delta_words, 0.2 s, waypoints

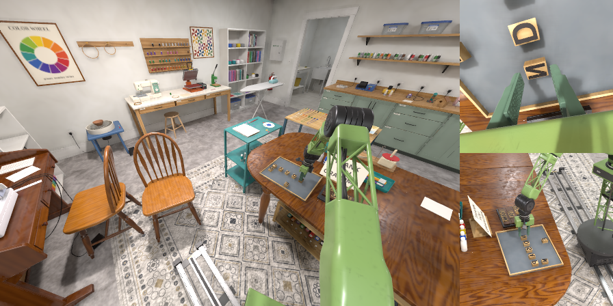R 546 838 821, 0 100 0, 72 0 69, 43. Base. Camera 879, 0 59 81, 100 0 0

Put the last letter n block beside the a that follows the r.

R down 11 B500500500
